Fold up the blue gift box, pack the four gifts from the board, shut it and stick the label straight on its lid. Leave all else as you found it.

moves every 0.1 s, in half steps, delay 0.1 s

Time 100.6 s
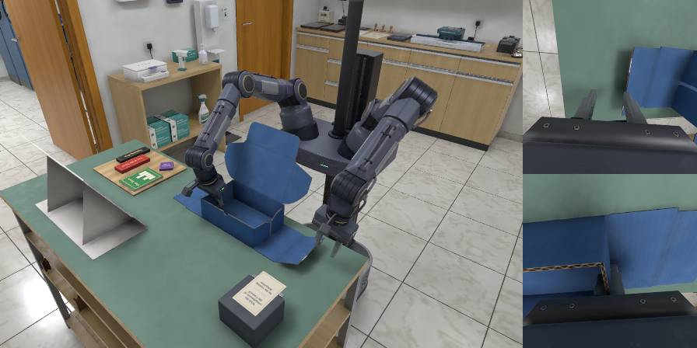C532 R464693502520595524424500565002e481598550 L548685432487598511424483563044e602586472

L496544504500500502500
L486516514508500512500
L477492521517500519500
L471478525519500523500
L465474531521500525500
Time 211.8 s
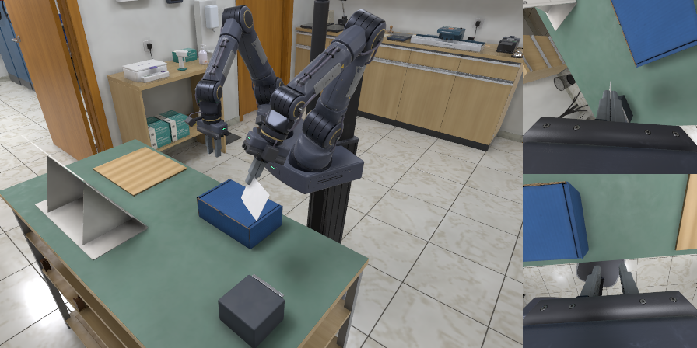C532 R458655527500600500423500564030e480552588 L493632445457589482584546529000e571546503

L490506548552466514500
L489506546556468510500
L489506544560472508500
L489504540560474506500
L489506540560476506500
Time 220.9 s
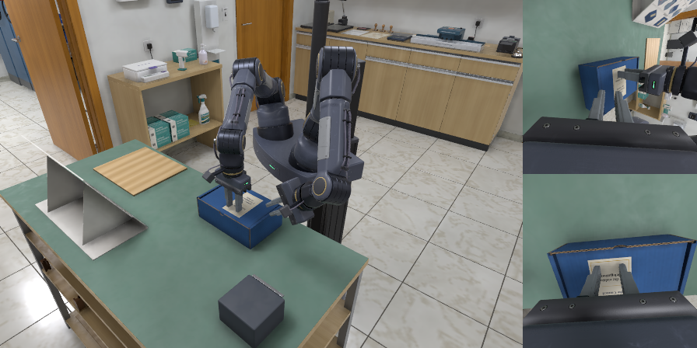C532 R479674470500600500425500566030e489587543 L507654445442564550461424552016e548560471

R502514502
hold
hold
hold
R502470506500500500540 L514486498500500500540
R502436510500500500540 L526474493500500500540
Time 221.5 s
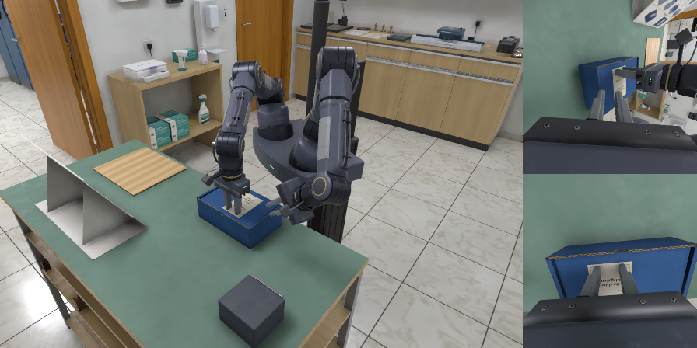C532 R479675470500600500425500566030e489588542 L507654445442564550461424552016e547560471

R505418520498500500540 L532468493500500500540
R507424534500500500540 L530470493500500500540
R510434550500500500540 L530470493500500500540
R512446564500500500540 L530470493500500500535
R512452572500500500534 L530468493
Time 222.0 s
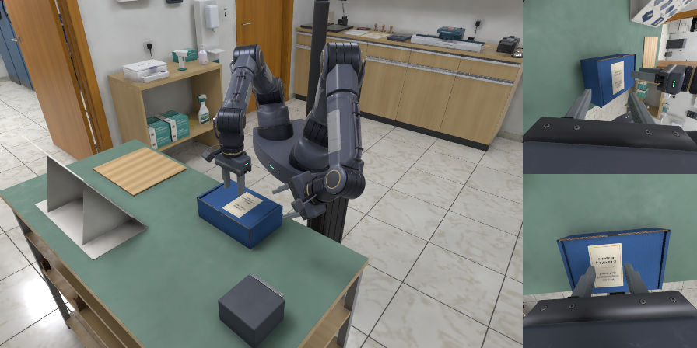C532 R480657476500600500425500566056e490574551 L515647443442564551461424552069e551558473

R514458574 L526472493
R514460574 L516482495
R512462570
R507476546 L502498504
hold
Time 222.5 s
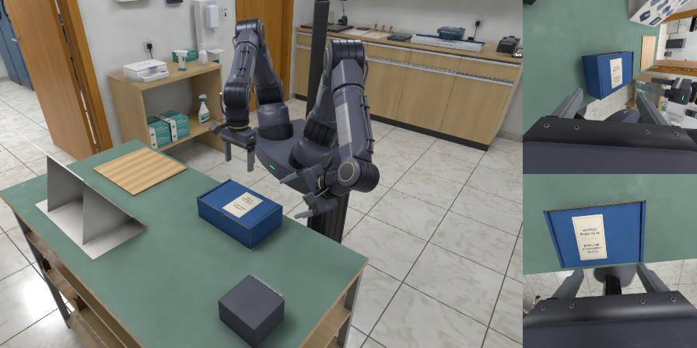C532 R483645496500600499425500566090e491557570 L520641441442564551461424552090e553557474

hold
hold
hold
hold
R500498504
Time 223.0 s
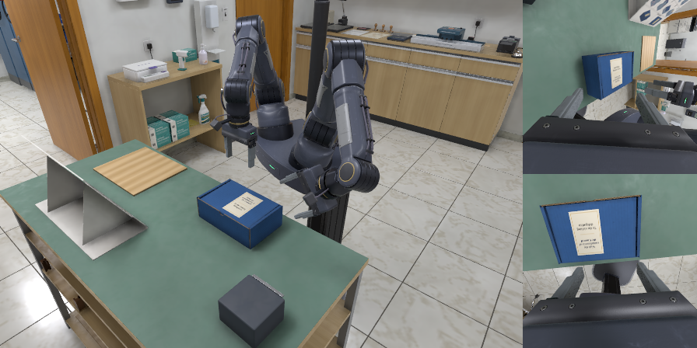C532 R484645497500600500425500566090e491557570 L520641441442564551461424552090e553557474

R500498504
hold
R500498504
hold
hold
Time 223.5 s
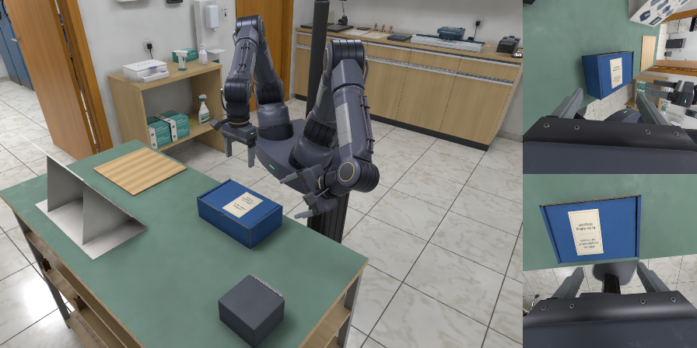C532 R483645497500600500425500566090e491557570 L520641441442564551461424552090e553557474

done
